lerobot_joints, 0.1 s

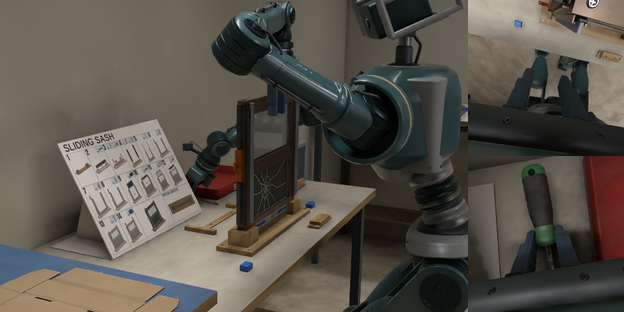R joints 79 15 -103 51 68 -45 43, 699 -131 16, 54 5 -84, 11 -99 1, 25. L joints 132 46 -89 125 132 -98 83, 275 149 352, 0 0 -100, 2 -100 0, 36. Torso joints 298. Base. Camera -308 1478 558, 45 -87 -21, -89 -46 0
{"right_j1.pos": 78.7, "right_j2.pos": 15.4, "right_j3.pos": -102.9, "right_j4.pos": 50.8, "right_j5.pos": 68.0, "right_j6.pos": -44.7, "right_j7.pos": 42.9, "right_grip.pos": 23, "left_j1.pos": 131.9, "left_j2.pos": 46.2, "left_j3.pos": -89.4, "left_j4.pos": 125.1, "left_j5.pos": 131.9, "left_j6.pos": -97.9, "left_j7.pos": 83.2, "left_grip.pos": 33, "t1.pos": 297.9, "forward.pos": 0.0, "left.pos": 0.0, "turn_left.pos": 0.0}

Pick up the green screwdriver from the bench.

{"right_j1.pos": 79.2, "right_j2.pos": 15.3, "right_j3.pos": -104.3, "right_j4.pos": 50.7, "right_j5.pos": 68.8, "right_j6.pos": -44.1, "right_j7.pos": 43.2, "right_grip.pos": 0, "left_j1.pos": 131.8, "left_j2.pos": 46.3, "left_j3.pos": -89.4, "left_j4.pos": 125.4, "left_j5.pos": 131.9, "left_j6.pos": -97.8, "left_j7.pos": 83.3, "left_grip.pos": 33, "t1.pos": 303.1, "forward.pos": 0.0, "left.pos": 0.0, "turn_left.pos": 0.0}
